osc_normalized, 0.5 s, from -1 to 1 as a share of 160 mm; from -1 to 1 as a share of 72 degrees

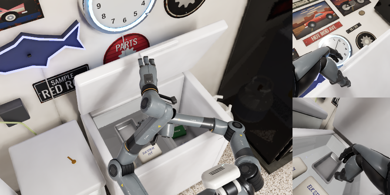R 625 -6 199, 19 9 -98, 94 26 21, 41, tips 16 18 124, 26 75 124, 6 76 124, -15 76 121. L 602 -20 725, 69 -28 -67, -62 25 -74, 73, tips 17 -2 125, 28 -91 125, 6 -92 125, -17 -92 121. Camera -89 385 1599, 53 -30 -80, -49 -87 0

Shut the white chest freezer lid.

[-0.356, -0.501, 0.333, 0.096, -0.148, 0.146, 0.14, 0.000, 0.000, 0.000, 0.000, 0.000, 0.000, 0.000, 0.000, 0.000, 0.000, 0.000, 0.000, 0.168, -0.141, 0.127, 0.007, 0.025, 0.013, 0.01, 0.001, -0.079, 0.003, -0.004, 0.065, -0.002, 0.000, 0.057, 0.000, 0.004, 0.063, 0.000]
